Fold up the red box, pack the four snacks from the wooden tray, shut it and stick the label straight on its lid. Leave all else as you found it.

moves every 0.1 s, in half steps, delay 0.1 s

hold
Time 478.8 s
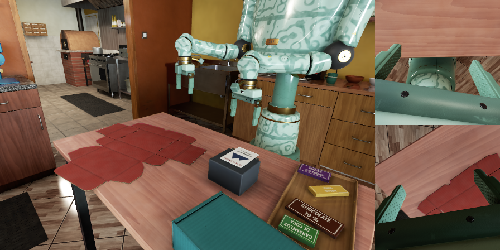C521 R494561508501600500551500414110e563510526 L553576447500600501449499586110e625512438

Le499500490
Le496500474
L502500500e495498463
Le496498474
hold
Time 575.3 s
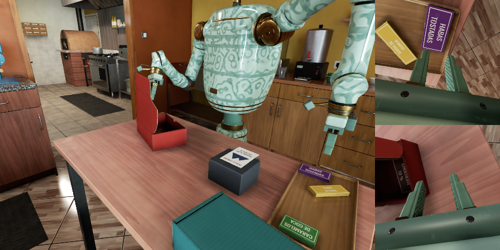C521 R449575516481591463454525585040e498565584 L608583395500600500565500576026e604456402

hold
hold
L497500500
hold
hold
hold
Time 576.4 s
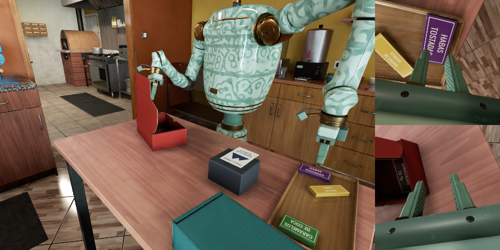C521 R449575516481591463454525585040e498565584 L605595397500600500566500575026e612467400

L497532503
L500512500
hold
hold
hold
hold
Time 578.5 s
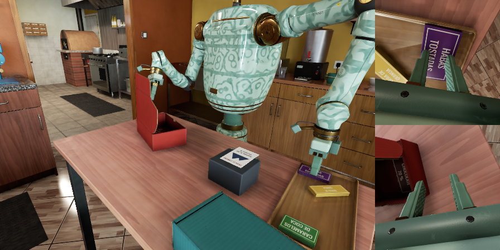C521 R449575516481591463454525585040e498565584 L602603395500600500566500575026e614476399

L495496494
L499486498
L500476500
L500472500500500500540
L500482500
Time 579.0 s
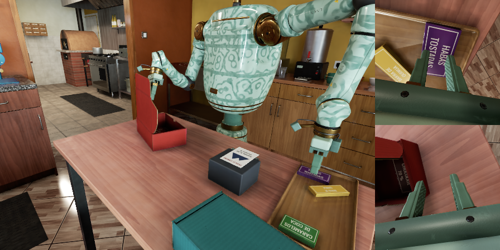C521 R449575516481591463454525585040e498565584 L601600394500600500566500575027e612474399

hold
hold
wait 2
L501510502
L501522502500498500500
L503534500
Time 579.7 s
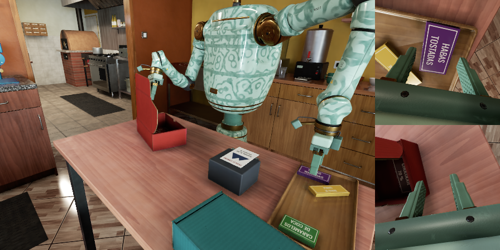C521 R449575516481591463454525585040e498564584 L601599394500600500566500575066e611472399

L502536499500498500497
L500524500
L500508500500500500497
hold
L500500500500500500497
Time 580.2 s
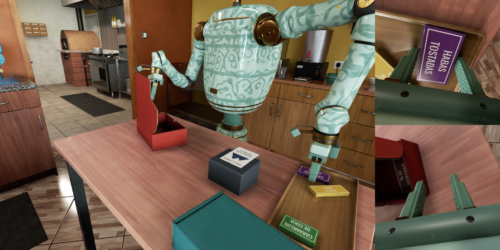C521 R449575516481591463454525585040e498565584 L602606394500600500565500576060e613479398

hold
L501500502500500500497
hold
L500500500500500500497
hold
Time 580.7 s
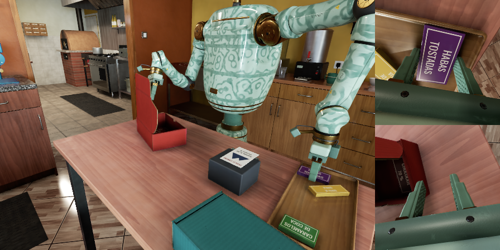C521 R449575516481591463454525585040e498565584 L602606394500600500565500576054e614479398

L500494500500500500497
L498468501
L494434502499498498500e482434507
L480402507499492498500e468402515
L462388514500486500500e449390520
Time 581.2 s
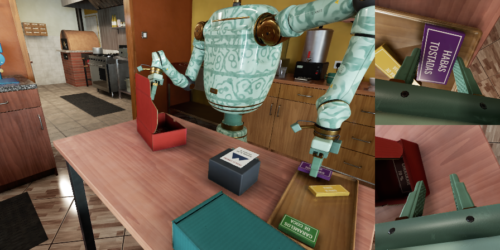C521 R449575516481591463454525585040e498565584 L601599394500600500565500576052e612472399

L430408526500478500500
L401440535500470500500
L384472539500464500500
L378492542500462500500
L373504543500462500500
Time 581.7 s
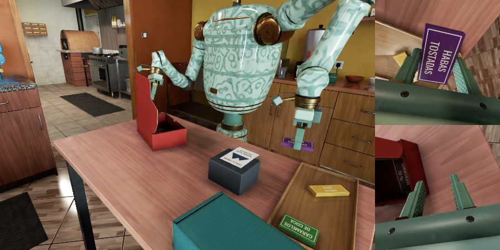C521 R449575516481591463454525585040e498564584 L582579401500600500547500588052e606456403

L379506540499464498500
L405504531498472501500
L435502519498480501500e528600489
L449502515498486501500e551628507
L454500513498486501500e566678528
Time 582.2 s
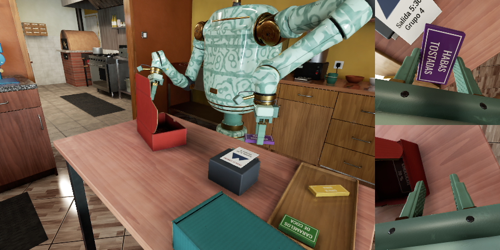C521 R449575516481591463454525585040e498564584 L556580410500600500521500598052e609479397

L452500512497486503500e544688542
L448500513497484503500e499652535
L427504523497478500500
L408504528497472500500
L391502533497468500500
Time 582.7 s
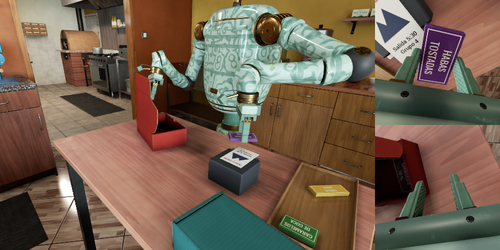C521 R449575516481591463454525585040e498565584 L542580414500600501504499600052e614519404

L382502538498464501500
L374500540497462503500
L372502541497460503500
L375502544498460501500e367534529
L378502552498464501500e374526540
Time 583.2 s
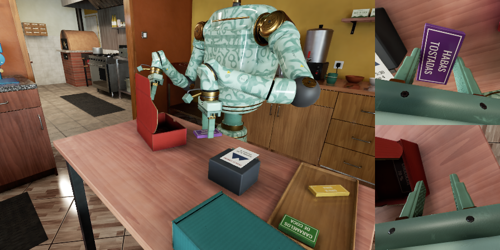C521 R449575516481591463454525585040e498565584 L511581425500600500472500596052e581538407

L390502568500474503500e383518548
L401502585500484503500e394512554
L413504598500492503500e402510561
L420504603e408508568
L430502594e424504565
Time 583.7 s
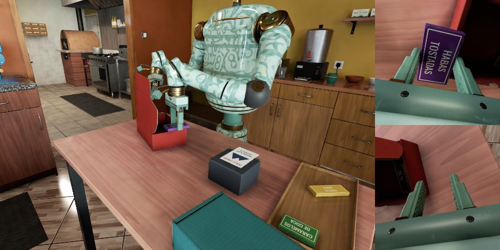C521 R449575516481591463454525585040e498565584 L483582444501600500454501589052e550542420

L444502577e440502559
L467502547
L487502519
hold
hold
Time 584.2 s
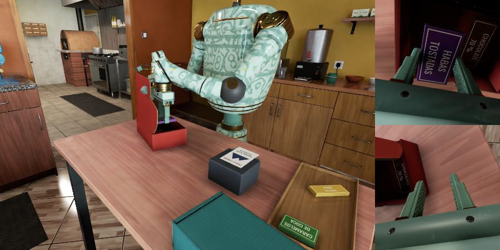C521 R449575516481591463454525585040e498565584 L471582461501600500454501589052e536542432

hold
L501500502
hold
L501500502
L501500502
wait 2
L500538497
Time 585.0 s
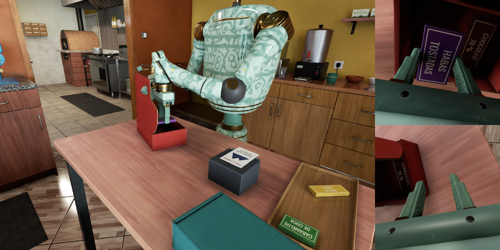C521 R449575516481591463454525585040e498565584 L471582461500600500453500589052e537543432

L499578496
L500600497
L500594500
L503570500
L503542500500500503513
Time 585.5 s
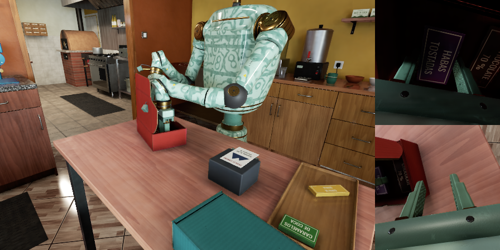C521 R449575516481591463454525585040e498565584 L471602460501600500453500588052e540549437

L500518500
L500506500
hold
hold
hold
L501470502
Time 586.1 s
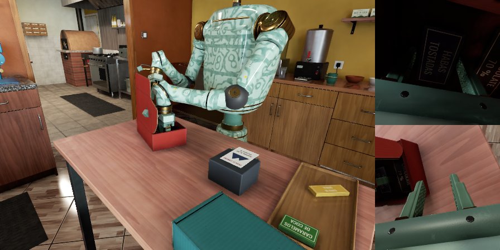C521 R449575516481591463454525585040e498565584 L471606460499600500454499589065e541550438

L503434500
L507398496
L518388484
L543418452
L572460418
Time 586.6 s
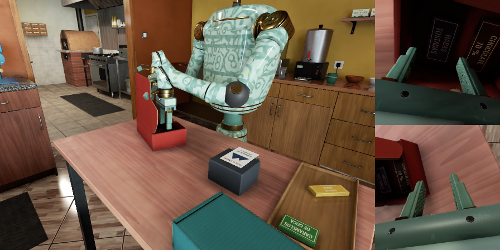C521 R449575516481591463454526585040e498565584 L474585458499600500454499589065e540546432

L587486399500498497500e588492425
L590494396500498497526e599492434
L590498396500496497500e602488441
L589498395500494497500e602482447
L588498393500490497500e601476455
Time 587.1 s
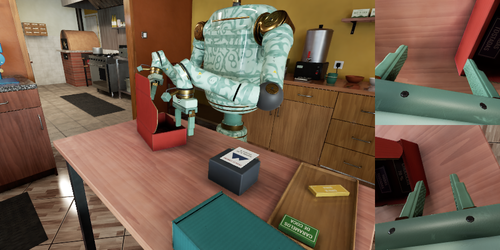C521 R449575516481591463454526585040e498565584 L495582433499600500451499587091e562543415

L586498395500488497500e599470462
L586496395499486498500e597466469
L585496396499486498500e594462475
L585496396499488498500e588458480
L585496396500488497500e582456485
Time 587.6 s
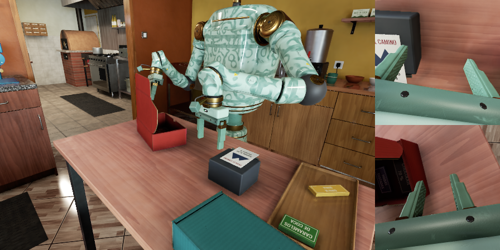C521 R449575516481591463454526585040e498565584 L517582405499600500442500581091e588535405

L585496396500486497500e575454489
L583496394499486498500e567452492
L583496394500486500500e556452494
L583496394500488500500e547456497
L583498394499488498500e536464498
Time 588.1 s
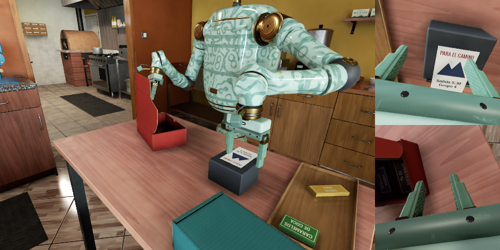C521 R449575516481591463454526585040e498565584 L539581377499600501433499574091e606523402

L582502396499488498500e523476499
L582506396499488498500e510488499
L582510398499490498500e499500498
L571512410499492498500
L554510430499494498500
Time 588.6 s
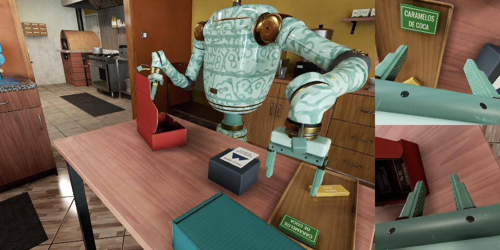C521 R449575516481591463454526585040e498565584 L561582350499600501426499567091e612518402

L530506461499496498500
hold
hold
hold
hold
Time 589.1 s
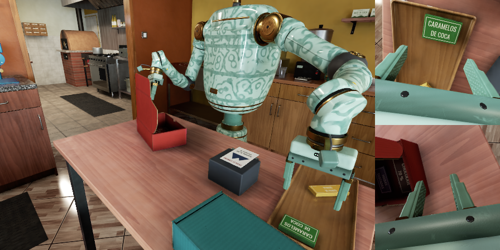C521 R449575516481591463454525585040e498565584 L566583343500600500424500565091e609519402

hold
hold
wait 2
L487532488498498501500
L476566478
L473586478500498500500
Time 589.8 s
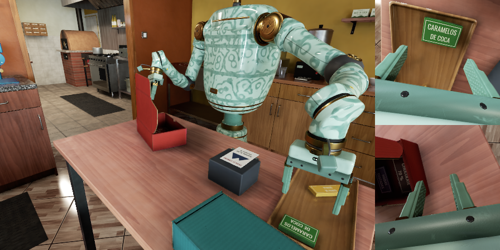C521 R449575516481591463454525585040e498565584 L565588342500600500424500565091e607521402

L481582484499498498500
L491568492
L497548497497500500497
L500526497
L502508499500500500497
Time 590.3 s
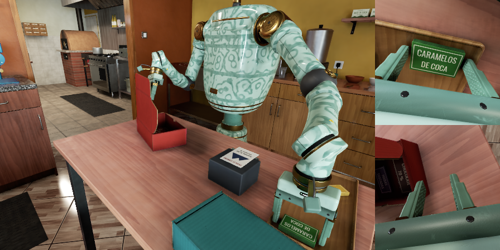C521 R449575516481591463454525585040e498565584 L562605340500600500423500564088e592531403

L501502502500500500500
L501502502500500500497
hold
L500502500500500500497
hold
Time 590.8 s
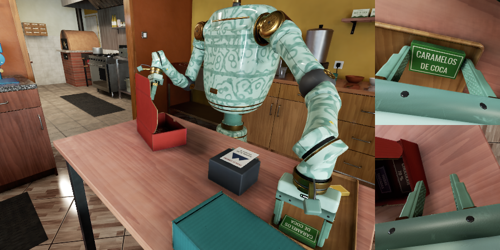C521 R449575516481591463454525585040e498565584 L561605339500600500423500564082e591531403

L500502500499500498497
hold
L501502502499500498497
hold
L501496502500500500497
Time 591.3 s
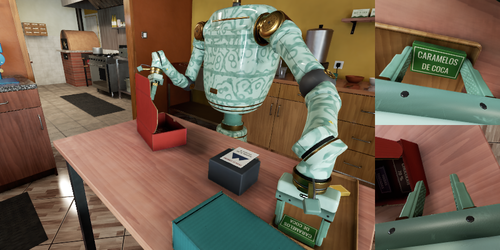C521 R449575516481591463454525585040e498565584 L561605339500600500423500564076e592531403

L500468503
L497434505
L487400519499502498500
L474386538502504499500
L452406567502508499500
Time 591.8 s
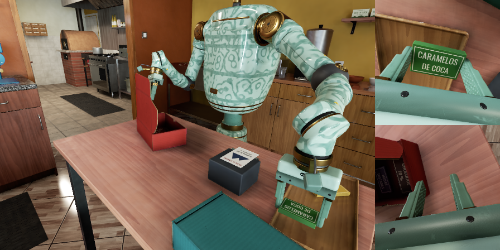C521 R449575516481591463454525585040e498565584 L560591342500600499424501564075e599527402

L435442593503512500500
L423474610503514500500
L420492616503514500500
L419502617501514502500e481524506
L417504616501514502500e468534506
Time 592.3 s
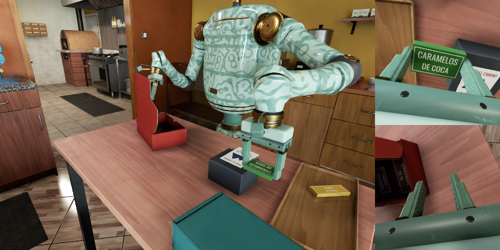C521 R449575516481591463454525585040e498565584 L544580363501600499430501571075e606521401

L416502614501514502500e456538507
L416502614501514502500e446540507
L418502613501514502500e437540509
L418502613501514502500e428540511
L416502611501514502500e421538515
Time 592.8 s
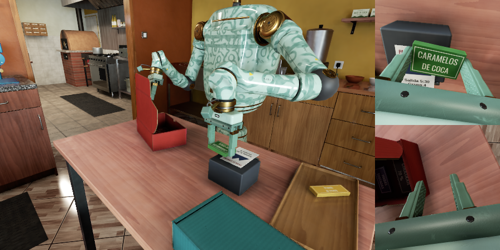C521 R449575516481591463454525585040e498565584 L520581395500600499440501580075e594531403

L416502611501514502500e413536522
L419502611501514502500e410532527
L419502611501512502500e405530534
L419502611501510502500e402526539
L420500613501508502500e402520545
